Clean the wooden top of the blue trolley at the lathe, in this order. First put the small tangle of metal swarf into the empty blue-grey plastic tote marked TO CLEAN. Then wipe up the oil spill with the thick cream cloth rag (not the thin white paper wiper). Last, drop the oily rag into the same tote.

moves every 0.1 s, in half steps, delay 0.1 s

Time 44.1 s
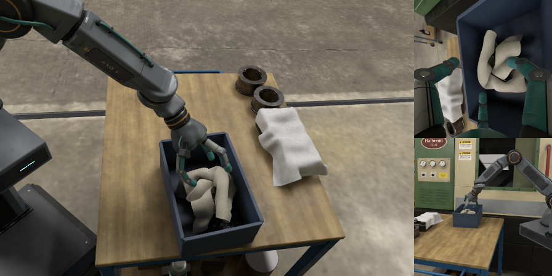C548 R516661374557577470432564536096t500444647i549528647m452528646e415568385

R470398514
R473408513
R479426509
R485446505
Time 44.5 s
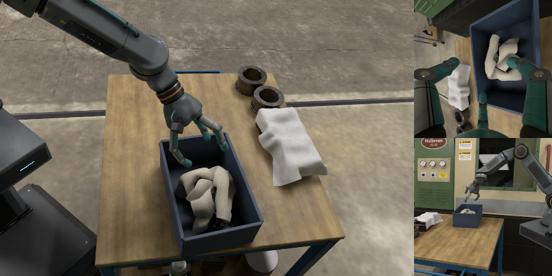C548 R512646377557577470432564536096t500444647i549528647m452528646e406561385

R490470502
hold
R498494499
R499496497
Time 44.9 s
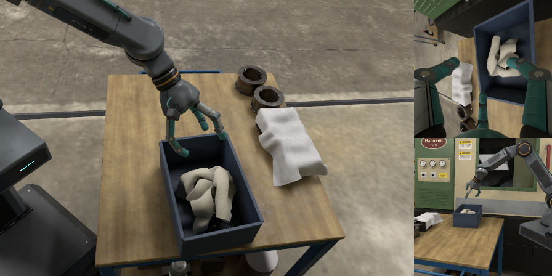C548 R510642377557577470432564536096t500444647i549528647m452528646e404559385

hold
hold
hold
hold
